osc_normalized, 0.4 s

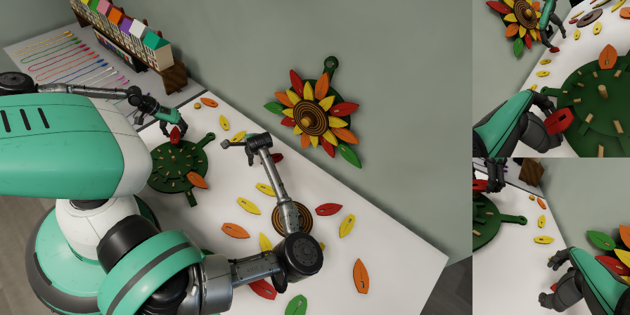R 548 8 71, 0 -1 -100, 69 73 -1, 53, tips 15 13 125, 23 80 126, 7 81 125, -10 40 66, -22 39 60. L 421 309 55, 1 0 -100, -77 63 -1, 38, tips 15 -17 125, 24 -70 125, 6 -70 125, -10 -43 56, -22 -42 50. Base. Camera 85 -392 855, 43 44 -79, 71 -70 0

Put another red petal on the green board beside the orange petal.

[0.420, -0.198, -0.070, 0.003, 0.006, 0.430, -0.10, 0.000, 0.000, 0.000, 0.000, 0.000, 0.000, 0.000, 0.000, 0.000, 0.000, 0.000, 0.000, 0.000, 0.000, 0.000, 0.000, 0.000, 0.000, 0.000, 0.000, 0.000, 0.51, 0.000, 0.000, 0.000, 0.000, 0.000, 0.000, 0.000, 0.000, 0.000, 0.000, 0.000, 0.000, 0.000, 0.000, 0.000, 0.000, 0.000, 0.000]
